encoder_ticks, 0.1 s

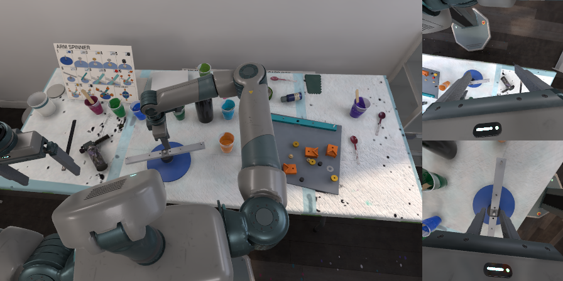R joints 92 16 -101 103 89 -79 -2, 543 8 161, 0 0 -100, -100 1 0, 42. L joints 140 60 -90 137 -41 100 -99, 302 277 484, 0 0 -100, 0 100 0, 128. Torso joints 723. Base. Camera -55 -139 1098, 51 -3 -86, -18 -98 -7
3089,2226,901,3223,3056,1147,2031,42,3638,2732,1021,3605,1577,3185,924,128,723,0,0,2048

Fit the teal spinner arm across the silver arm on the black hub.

3106,2353,895,3279,3064,1144,1994,42,3638,2733,1021,3603,1578,3188,922,128,722,0,0,2048
